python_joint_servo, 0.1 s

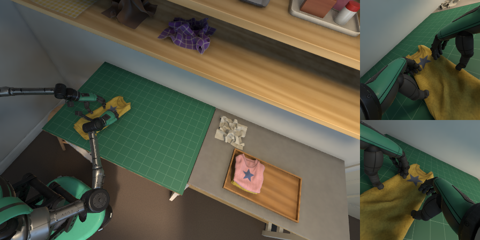R joints 52 27 -49 94 28 -67 53, 606 -55 29, 7 24 -97, 100 0 7, 62, tips 15 8 124, 21 85 125, 4 85 125, -12 86 122, -27 88 109. L joints 86 34 -91 79 80 -36 25, 628 44 33, -5 -26 -96, -89 44 -8, 61, tips 15 -9 124, 21 -85 125, 4 -85 125, -12 -86 122, -28 -90 109. Torso joints 229. Base. Camera 335 -592 1007, 46 16 -87, 51 -85 12
right.servo_j([0.906, 0.477, -0.860, 1.649, 0.481, -1.177, 0.924])
right.gripper.move(0.062)
right.move_thumb(0.015, 0.008, 0.124)
right.move_index(0.021, 0.085, 0.125)
right.move_middle(0.004, 0.085, 0.125)
right.move_ring(-0.012, 0.086, 0.122)
right.move_little(-0.027, 0.088, 0.109)
left.servo_j([1.500, 0.601, -1.595, 1.375, 1.389, -0.635, 0.428])
left.gripper.move(0.061)
left.move_thumb(0.015, -0.009, 0.124)
left.move_index(0.021, -0.085, 0.125)
left.move_middle(0.004, -0.085, 0.125)
left.move_ring(-0.012, -0.086, 0.122)
left.move_little(-0.028, -0.090, 0.109)
torso.move(0.229)
base.move(0.000, 0.000, 0.000)

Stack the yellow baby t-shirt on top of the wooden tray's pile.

right.servo_j([0.899, 0.476, -0.862, 1.642, 0.475, -1.166, 0.924])
right.move_ring(-0.013, 0.085, 0.122)
right.move_little(-0.027, 0.087, 0.109)
left.servo_j([1.490, 0.598, -1.596, 1.368, 1.384, -0.625, 0.425])
left.gripper.move(0.062)
left.move_thumb(0.015, -0.008, 0.124)
left.move_index(0.021, -0.084, 0.125)
